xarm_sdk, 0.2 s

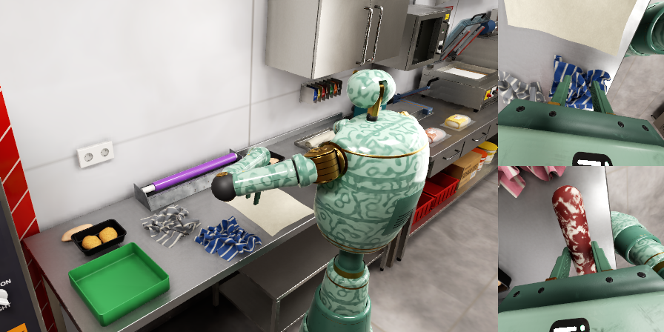R 355 -348 128, -1 0 -100, -100 6 1, 37. L 370 211 167, 14 -1 -99, -99 0 -14, 38. Base. Camera -668 1193 1105, 64 -59 -48, -67 -74 3
right.set_servo_cartesian([355.2, -347.6, 127.8, 179.6, 0.2, -93.3])
right.set_gripper_position(289)
left.set_servo_cartesian([370.2, 210.6, 167.5, -172.1, -0.7, -90.1])
left.set_gripper_position(296)
base.move(0.0, 0.0, 0.0)

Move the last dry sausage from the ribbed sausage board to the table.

right.set_servo_cartesian([357.9, -310.4, 126.7, 179.5, 0.2, -92.9])
right.set_gripper_position(266)
left.set_servo_cartesian([368.5, 210.7, 162.4, -172.8, -0.5, -90.1])
